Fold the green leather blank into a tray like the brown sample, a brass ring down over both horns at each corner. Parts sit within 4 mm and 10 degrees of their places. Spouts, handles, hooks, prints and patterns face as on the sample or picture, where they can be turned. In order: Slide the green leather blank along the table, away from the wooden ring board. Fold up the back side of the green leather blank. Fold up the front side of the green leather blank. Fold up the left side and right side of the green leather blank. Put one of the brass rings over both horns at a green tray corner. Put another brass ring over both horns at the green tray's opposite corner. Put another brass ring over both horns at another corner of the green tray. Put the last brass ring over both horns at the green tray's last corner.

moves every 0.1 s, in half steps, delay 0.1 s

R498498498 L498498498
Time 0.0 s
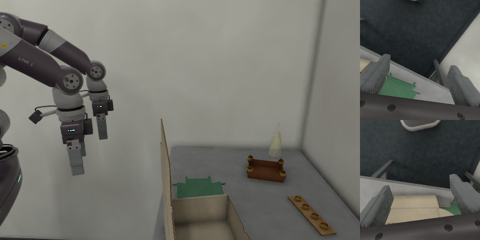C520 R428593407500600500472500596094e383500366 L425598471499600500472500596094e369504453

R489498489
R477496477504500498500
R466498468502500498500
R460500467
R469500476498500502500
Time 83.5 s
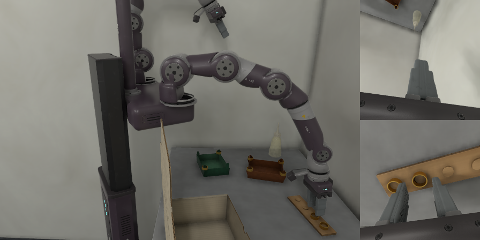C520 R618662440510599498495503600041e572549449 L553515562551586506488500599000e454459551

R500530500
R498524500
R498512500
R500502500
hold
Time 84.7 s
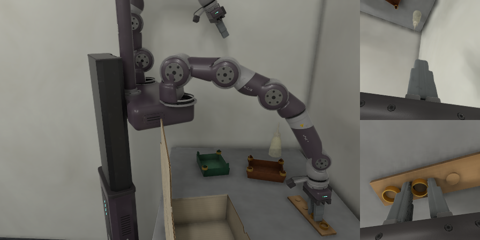C520 R618668440510599498495503600027e571555449 L553515562551586506488500599000e454459551

hold
R498490500
R498480500
R498464500
R493452505
R474444531500494500500
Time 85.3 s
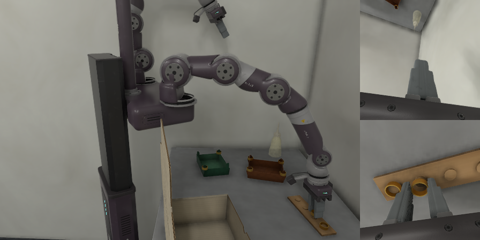C520 R618660440511599498495503600027e572548449 L553515562551586506488500599000e454459551

R453444558500488500500
R437448576500484500500
R431456581502482502500
R429468583502480502500
R430478585500478502500
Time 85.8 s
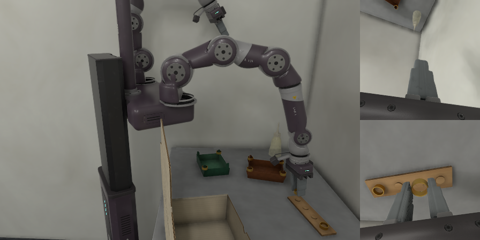C520 R602649460511599499479503598027e571528459 L553515562551586506488500599000e454459551

R428488587500478502500
R428494587500476502500
R428496587500472500500e494484569 Le498500500
R426498589500470500500
R426500591500468500500
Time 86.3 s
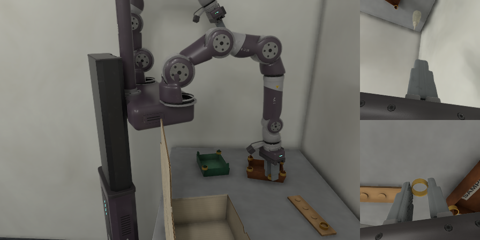C520 R583648481511599501457503590027e568522476 L553515562551586506488500599000e454459551

R428502589502468502500
R430502587502466502500
R430502585502464500500
R431504581500464500500
R435504578500464500500
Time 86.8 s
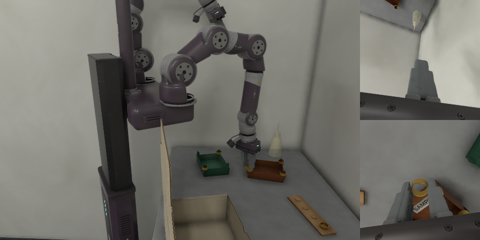C520 R568649501510599504434504575027e561521497 L553515562551586506488500599000e455459551

R437506578502464502500
R439506576502466502500
R447506561502470502500
R461504545502478500500
R479502525502488500500
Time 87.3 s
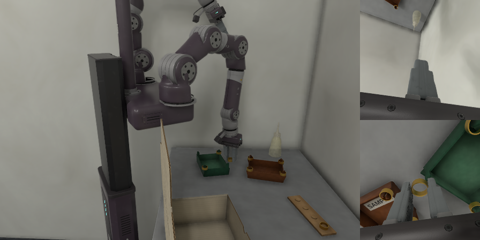C520 R554650517508599507417503555027e550523513 L553515563551586506488500599000e455459551

hold
hold
hold
hold
hold
R500500498
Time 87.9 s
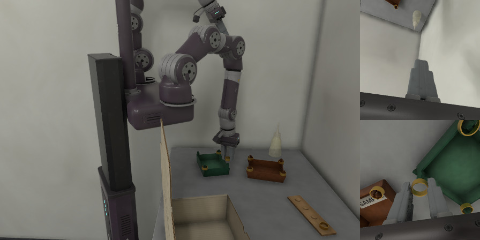C520 R553650518508599507416503554027e549523514 L553515562551586506488500599000e455459551

hold
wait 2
R498504500
R498512500
R500520500
R500522500
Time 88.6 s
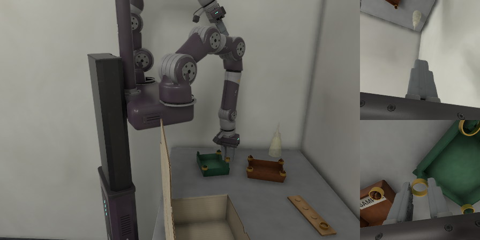C520 R553652518508599507416503554027e550526514 L553515562551586506488500599000e455459551

R500522500
R498520500
R498518498
R498516498
R498514498
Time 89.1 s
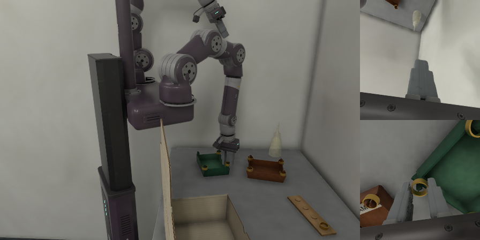C520 R553658519508599507416503554027e550532515 L553515562551586506488500599000e454459551

R498510498
R498504500
hold
hold
hold
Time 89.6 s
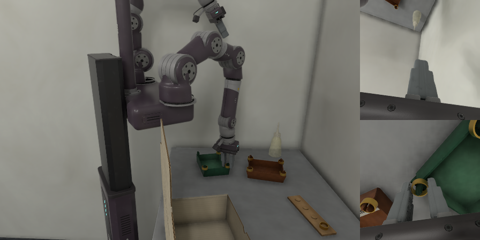C520 R553660519508599507416503554027e550533515 L553515562551586506488500599000e455459551

hold
R498498498
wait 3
R500498500500500500517
R500500500
hold
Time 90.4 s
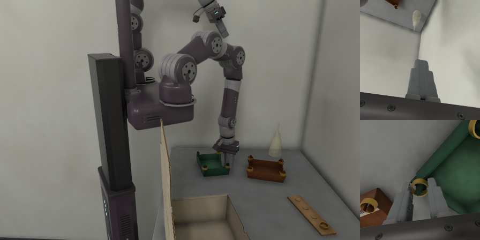C520 R553660519508599507416503554044e550533515 L553515562551586506488500599000e454459551

R498500498
R498494498
R498484498
R498472498
R498462498
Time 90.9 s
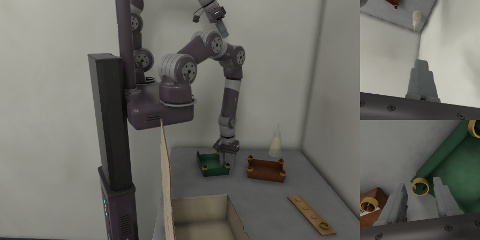C520 R553658519508599507416503554044e550530515 L553515562551586506488500599000e454459551

R506462485500506500500
R529468456500520500500
R548478430500532500500
R558482416500536500500
R560486412500538498500
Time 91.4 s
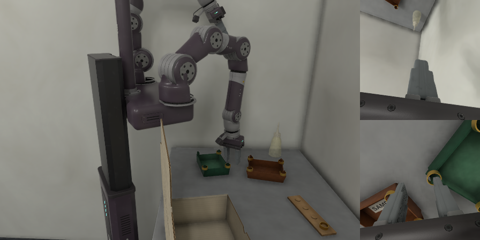C520 R560650509509599506425502566044e557523503 L553515563551586506488500599000e455459551

R562488412500538498500
R560492410498538498500
R562494410498538498500
R565498408500538498500
R565498406500536498500
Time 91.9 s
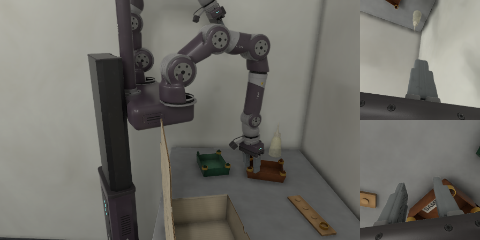C520 R577648487511599503451503587044e566521480 L553515562551586506488500599000e454459551

R565498406498532498500
R565498408498530498500
R565502406500530498500
R565506406500528498500
R563510406500524498500
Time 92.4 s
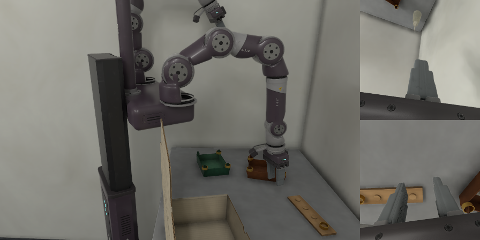C520 R594649463512599500477503597044e570524461 L553515562551586506488500599000e454459551

R560512410500522498500
R556516415500520498500
R555522419498518498500
R553528421498516498500
R553530423498516498500
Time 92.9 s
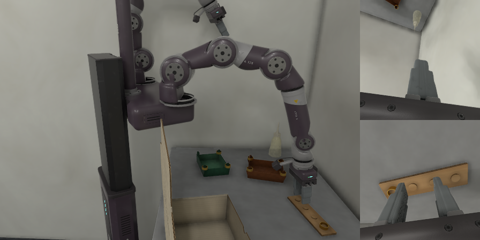C520 R611654439512599498496503600044e571536448 L553515562551586506488500599000e455459551

R548530430498514496500
R537524443498510496500
R526516463500506498500
R512506482
R502500496
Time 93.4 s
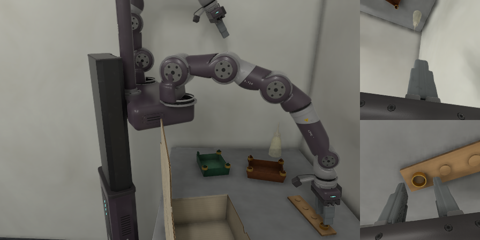C520 R620660427513599497504503600044e570550442 L553515562551586506488500599000e454459551

R498496500498500498500
hold
hold
R498508502
R498520502
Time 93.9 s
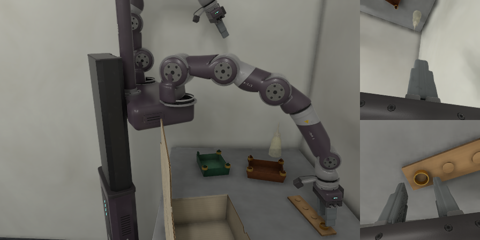C520 R621660427513599496504504600044e570550442 L553515562551586506488500599000e454459551

R498528502
R500530502
R498524504
R498512502
R498502500
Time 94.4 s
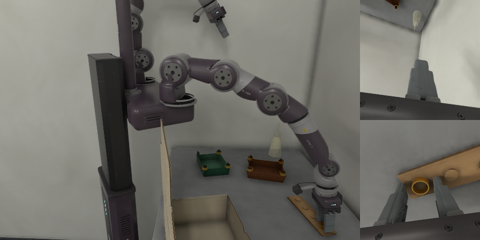C520 R621667427513599496504504600044e569558443 L553515562551586506488500599000e454459551

R498500500
hold
R498498502500500500460
R498498500500500500460
R498498500500500500471
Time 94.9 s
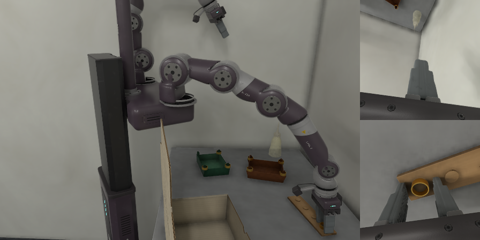C520 R621668427513599496504504600027e568559443 L553515562551586506488500599000e454459551

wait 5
R496498502
hold
hold
hold
R496488500
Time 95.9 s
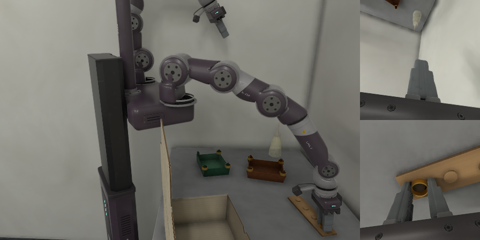C520 R621668427513599496504504600027e568559443 L553515562551586506488500599000e454459551

R496478500
R498464500
R493454507
R472450536500494500500
R447454565500488500500
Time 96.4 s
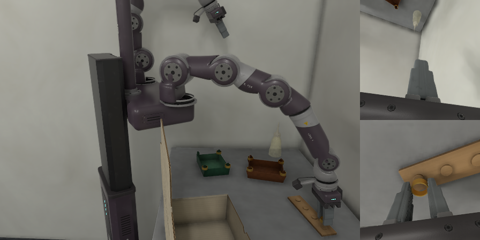C520 R617658432514599496501504600027e570546443 L553515562551586506488500599000e454459551

R431456583500484500500
R428460587500484502500
R428466587502482502500
R428474587502480502500
R430480587500478502500
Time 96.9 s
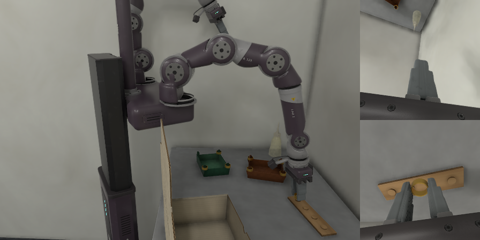C520 R599650453515599498486504599027e570527455 L553515562551586506488500599000e455459551

R428486589500478502500e477474561 Le502500500
R426490591500474502500e469482564
R427494593500472500500
R427496593500470500500
R427500593502468502500
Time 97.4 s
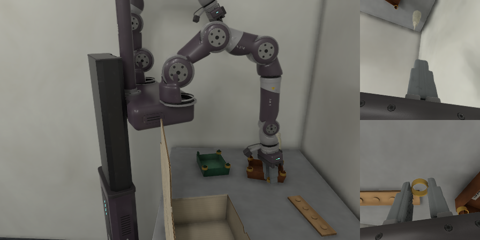C520 R583648473514599500465505594027e564522472 L553515562551586506488500599000e455459551

R426500591502466502500
R428500591502464500500
R428500589502462500500
R430500585502460500500
R431500581502460502500
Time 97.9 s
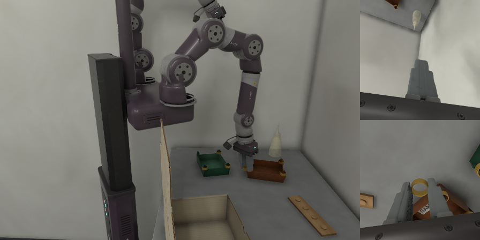C520 R564648496513599505437504578027e556521492 L553515562551586506488500599000e455459551

R435500578502462502500
R439500578502462500500
R439502578502460500500
R437502576500460502500
R437502576500462502500
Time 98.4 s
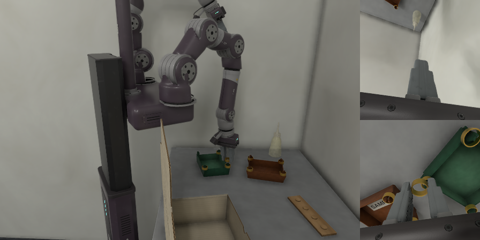C520 R548648516511599509415504552027e544522511 L553515562551586506488500599000e455459551

R437502576502462502500
R435504578502462500500
R435504578502462500500
R435504580502464502500
R435504580500466502500
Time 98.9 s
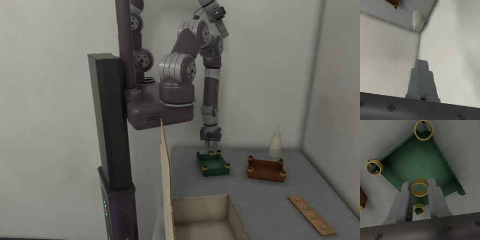C520 R532649535507599512403504522027e527523525 L553515563551586506488500599000e455459551

R437504576500468502500
R447504563502474502500
R461502547502482502500
R479500525500490500500
hold
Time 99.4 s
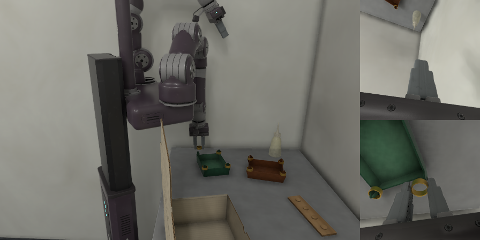C520 R520650549504599513400504503027e516524532 L553515563551586506488500599000e455459551

hold
R500500498
hold
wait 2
R502500496
hold
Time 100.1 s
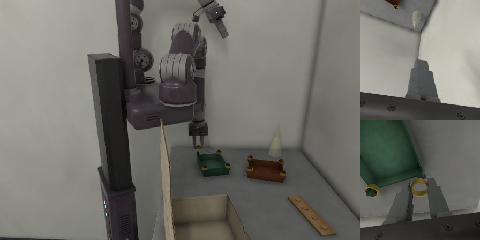C520 R520650549504599513400504502027e516524532 L553515563551586506488500599000e455459551

hold
hold
R498506498
R496514500
R496520500
R496522502
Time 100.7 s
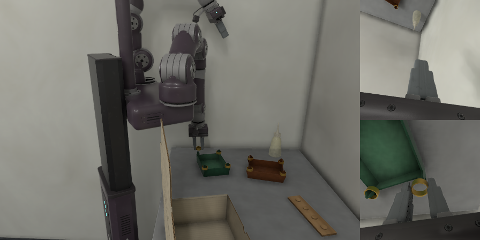C520 R520653549504599513400504502027e516527532 L553515563551586506488500599000e455459551

R498522498
R500520500
R500520498
R500518498
R500514498
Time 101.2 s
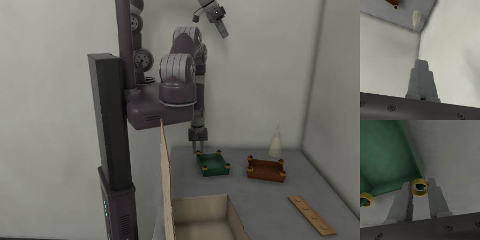C520 R520659550504599513400504502027e516533533 L553515563551586506488500599000e455459551

R500510498
hold
R500502498
hold
hold
R500498498
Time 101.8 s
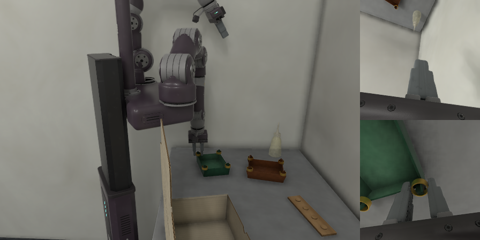C520 R520660550504599513400504502027e516534533 L553515563551586506488500599000e455459551

hold
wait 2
R500500498500500500517 L500498496500500500540
L500498496500500500540
L500498496500500500540
L498498498500500500520
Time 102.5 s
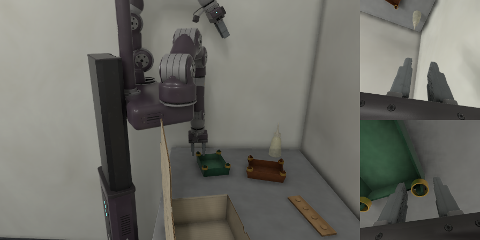C520 R520660550504599513400504502044e516534533 L553515563551586506488500599053e455459551

hold
hold
R498496498
R498486498 L500500496
R500474498
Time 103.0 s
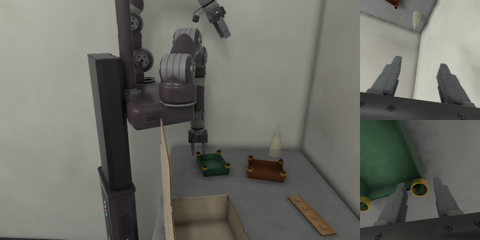C520 R520659550504599513400504502044e516533533 L553515563551586506488500599060e455459551

R500462498
R499450494
R501438490
R505434477500504500505
R509440459500508500500
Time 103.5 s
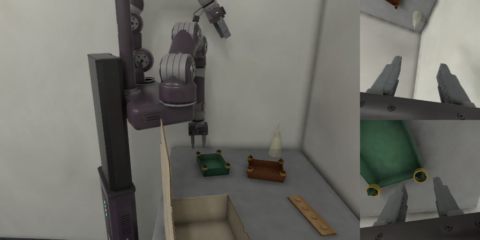C520 R521644547504599513400504504049e516520530 L553515563551586506488500599060e455459551

R513450442500512500505
R514458434500512500500
R516460432500514500504
R516460432500516500500
R514464436498516500500
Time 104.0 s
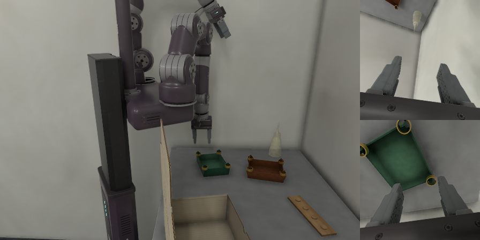C520 R525633530506599513401503516058e521507521 L553515562551586506488500599060e455459551

R512472448498514500500
R508480465498510500500
hold
R499496494500502498503
R498500498500500498500
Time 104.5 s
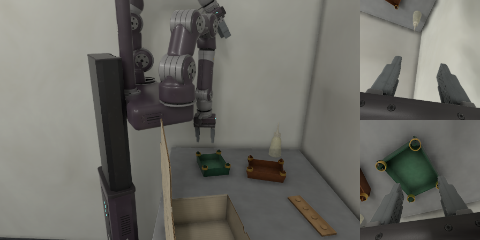C520 R526630525507599513403504522061e523503517 L553515562551586506488500599060e455459551

hold
hold
hold
hold
hold
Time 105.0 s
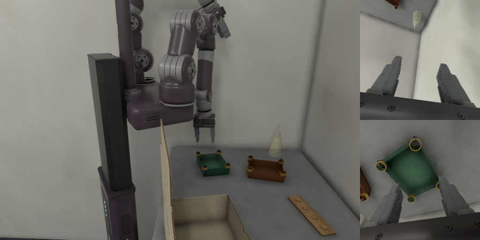C520 R526630525507599512403504522061e523503517 L553515562551586506488500599060e455459551

R500498500 L500498498
hold
hold
hold
hold
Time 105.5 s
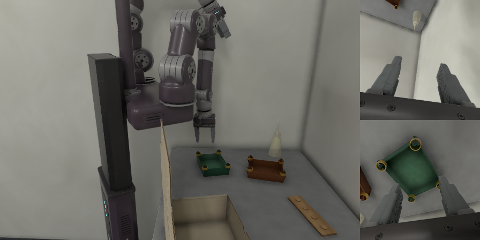C520 R526630525507599512403504522061e523503517 L553515562551586506488500599060e455459551

done
